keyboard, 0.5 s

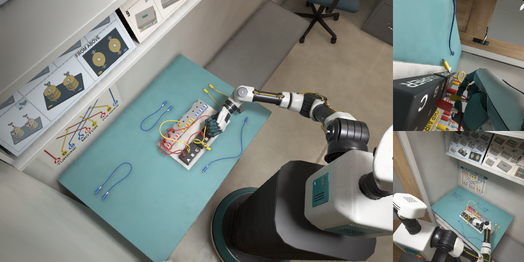R 98 1201 547, -89 44 -12, 11 -5 -99, 1, tips 16 34 106, 20 56 108, 7 45 63, -10 43 57, -22 42 51. Base. Camera 1272, 5 91 41, 100 -5 0

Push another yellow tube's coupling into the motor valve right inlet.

> d3 f7 x1
